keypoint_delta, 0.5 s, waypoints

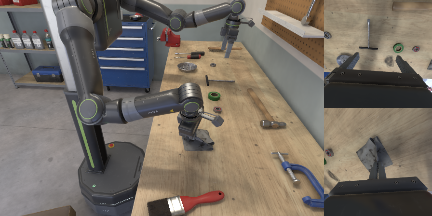R 111 491 536, 16 95 28, -44 32 -84, 3. L 324 341 1005, -9 100 1, -10 0 -99, 110. Camera 543, 0 57 82, 100 0 0

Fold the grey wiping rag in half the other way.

R493516503506505490482508462 L501500500
